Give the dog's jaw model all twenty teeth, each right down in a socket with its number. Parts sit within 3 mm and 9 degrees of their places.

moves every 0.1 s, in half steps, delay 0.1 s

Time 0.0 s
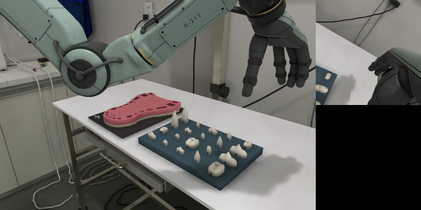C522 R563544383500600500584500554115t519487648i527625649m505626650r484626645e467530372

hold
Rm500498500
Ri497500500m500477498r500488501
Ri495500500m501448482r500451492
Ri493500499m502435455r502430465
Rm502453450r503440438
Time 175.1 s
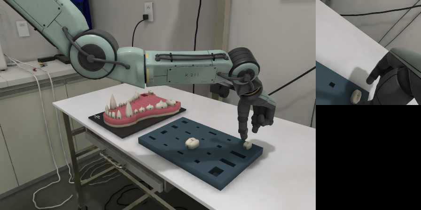C522 R570593417500600500576500565025t519525648i520587650m508552590r487548580e466525387

Re499508501
Re497516500
R500498500e497524500
Re497530500
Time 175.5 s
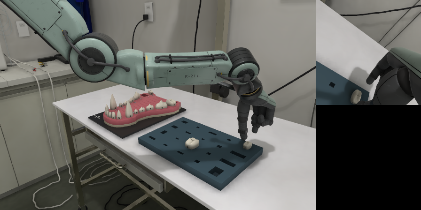C522 R570593417500600500576500564025t519525648i520587650m508552590r487548580e465526387

Re500534500
Re500536500
Re500538500
Re501540501
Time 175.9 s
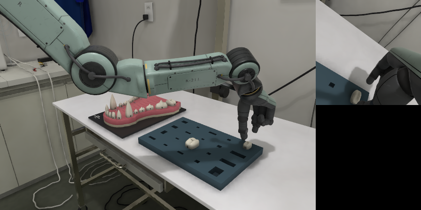C522 R570593417500600500576500564025t519525648i520587650m508552590r487548580e465534387

Re503538500
Re503536500
Re504534501
Re504530501
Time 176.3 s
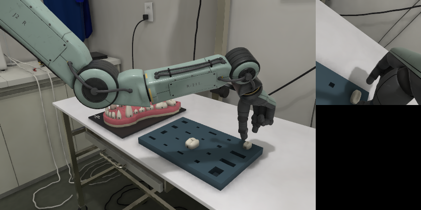C522 R570593417500600500576500564025t519525648i520587650m508552590r487548580e465542387

R500500500e504524501
R500502500e503520500
Re503514500
hold
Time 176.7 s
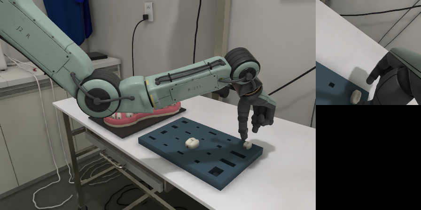C522 R571593417500600500576500564025t519525648i520587650m508552590r487548580e466548387

hold
hold
hold
R499512501
R499526501t500502500i500498500
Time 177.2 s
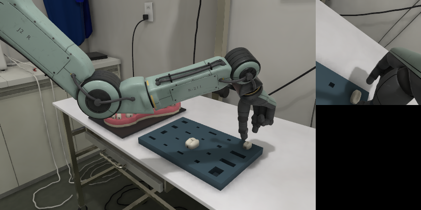C522 R571593417500600500576500564025t519525648i520587650m508552590r487548580e466549387

R499536501
R500536503t501506499i501494499m500500498r500500498
R499532501t500502500i500498500m499500500r499500500
R500524500t500504500i500496500r500500501
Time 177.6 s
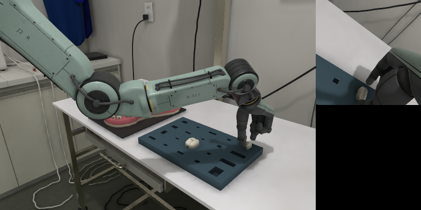C522 R570601418500600500576500565019t520530648i520583649m508552589r487548579e465550387

R500514500m500500501r500500501
Rt500503500i500496500
Rt500503500i500496500
Rt500503500i501496500
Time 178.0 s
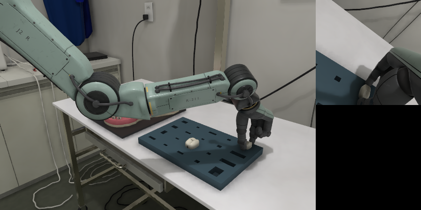C522 R570603418500600500576500564016t520532648i520581650m508552589r487548580e465550387

Rt500499500i500499500
Rt500503499i500496499m500500499r500500499
Rt501507498i501493498m500500496r500500496
Rt501510498i501491498
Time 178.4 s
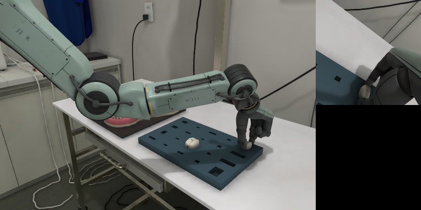C522 R570603418500600500576500564015t520532648i520579650m508552589r487548579e465550387

R500498500m500500496r500500496
R500480500i501491498m500500496r500500497
R500458500t500509498m500500496r500500497
R499432504499502499500i501490498m500500496r500500497
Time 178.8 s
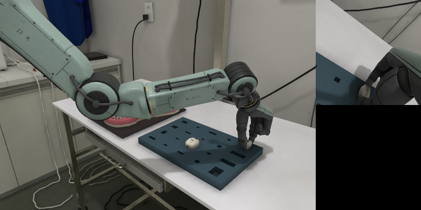C522 R570600418500600500576500565013t520533648i520578650m508553584r487548574e465550387

R491420514500506500500m500500496r500501497
R478426538500516500500
R464442563500526500500t501509498m500500496r500501497
R450462589499536501500
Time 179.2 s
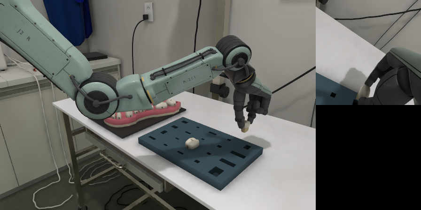C522 R567584423501600500582499557013t519533648i520578650m508553579r487549571e464550389

R439478604499542501500
R435490611500544500500m500501499r500501498
R435496611500546500500
R437500610500546500500
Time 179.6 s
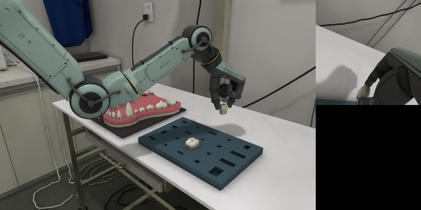C522 R554580446501600500596499529013t519533648i520578650m508553576r487550568e454556401

R437502610500546500500
R434502610500546503500
R435500611501546501500
R437500610500546500500
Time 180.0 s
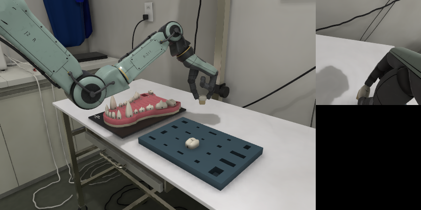C522 R539580470500600500600500493013t519533648i520578650m508553576r487551568e447555415

R438500608500544500500
R441500605500542500500
R441500600500542500500
R447506589500538500500
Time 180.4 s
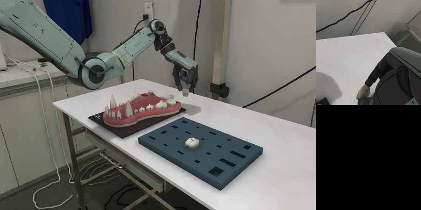C522 R526580493501600499592499461013t519533648i520578650m508554576r487551568e444547434

R457516576501532501500
R470526552501522501500
R486532525501510501500
R496528507
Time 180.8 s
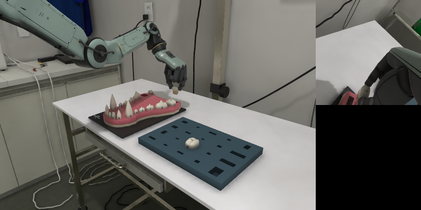C522 R517584508501600499582499442013t519533648i520578650m508554576r487551568e444534449

hold
R500502500500500500500
hold
hold
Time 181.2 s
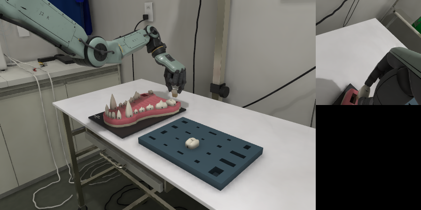C522 R517587508500600499581499442013t519533648i520578650m508554576r487551568e444533450

R500502500
R501512499
R501524499
R500530500501500501500
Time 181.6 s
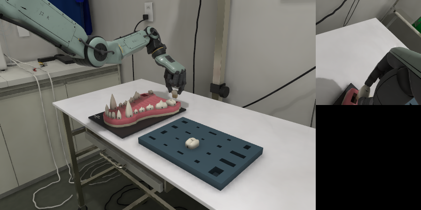C522 R517589508500600499581499442013t519533648i520578650m508554576r487551568e444533450

R500530500
R500524500
R500520500
R500516500
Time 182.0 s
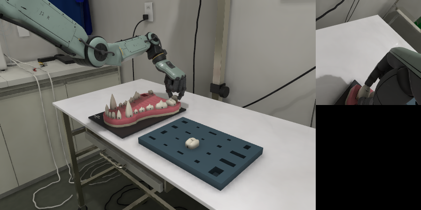C522 R517596508500600500581500442013t519533648i520578650m508554576r487551568e444533450

R500514500t501507499i501493498r500501500
R500510500t500502500i500498500
Rt500499500i500501500r500499500
R500500500r500499500
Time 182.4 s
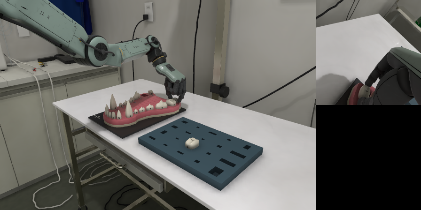C522 R517598508500600500581500442015t519532649i520579650m508554576r487551567e444533450

Rt500499500i500501500
hold
Rt500497500i499503500
Rt500495500i499506500m500499504r500499503
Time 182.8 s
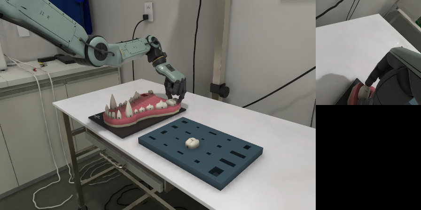C522 R517598508500600500581500442017t519531649i520580650m508554576r487550568e444533450

Rt500496500m500499508r500499506
Rt500498500i500503499m500498509r500497508
R500490500m499500507r500499507
R501470499m499500503r500500506
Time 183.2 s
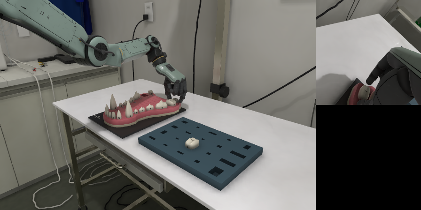C522 R517598508500600500581500442022t519527648i520586650m508552584r487548574e444533450

R502458490500494500500m500500503
R503460472500488500500m500500503
R505464459500484500500r500500501
R506474449500478500500m500501502
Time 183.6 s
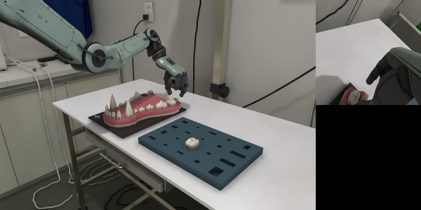C522 R518589504500600500585500447023t519527648i520586650m508552588r487549579e443538446

R506486438499472499500
R505494431499470499500
R506494427500470500500
R509496415499464501500
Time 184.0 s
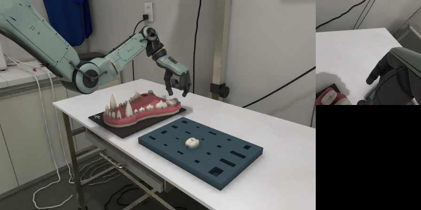C522 R519586491501600500594500466023t519527648i520586650m508552589r487549579e439550433

R512500404499458501500
R513502393500454500500t500495500i499504500
R511500383500450500500t500492500i499508500
R511500380500448500500t501492500
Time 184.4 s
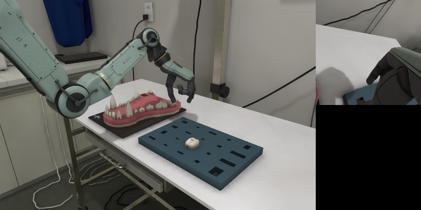C522 R521586469500600500600500498026t519525649i520588650m508552590r487549579e434561414

R513500384500450500500t500495500
R513502390500452500500
R511502394497454500500t500499500
R513502395497456500500
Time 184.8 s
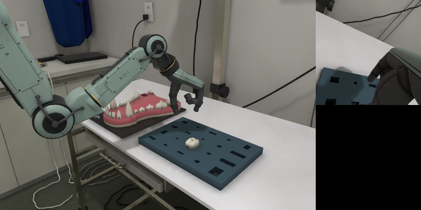C522 R524586444500600500593500536036t519518649i519594650m508552590r487549579e429567396

R511508403500458500500
R509520412500462500500
R506530441499474501500
R503534472499488501500
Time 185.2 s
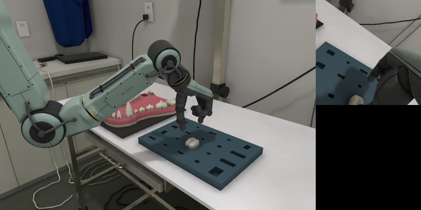C522 R526588423501600500579499562036t519518649i519594650m508552590r487549579e429568387

R501526493
hold
hold
hold
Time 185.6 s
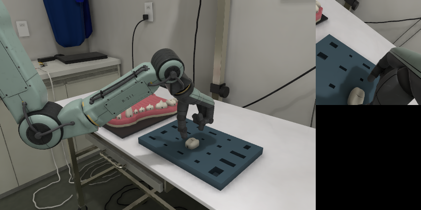C522 R527593422500600500577500564036t519518649i519594650m508552590r487549579e428568386

R499510499500498500500
R499522499t500502500i501498500
R499534499t500503500
R500536500t500506500i501494500m500500497r500500498
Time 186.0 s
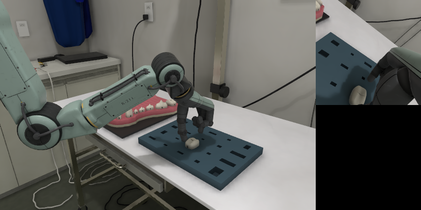C522 R527596421500600500576500565035t519519649i519593650m508552590r487549579e427569386

R500532500t500502500i500498500m499500500r500500501
R500524500t500504500i500496500m500500501r500500501
R499514499t500503500i500496500
Rt500504500
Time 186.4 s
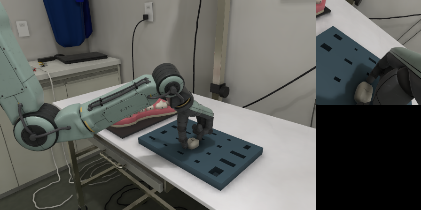C522 R526602421500600500576500565028t519523649i520589650m508552589r487548580e425569385

Rt500504500i500497500
Rt500501500i499500500
Rt500504499i500496499m500500498r500500499
Rt501507499i501492499m500499496r500500496
R500496500t500509498i501490498
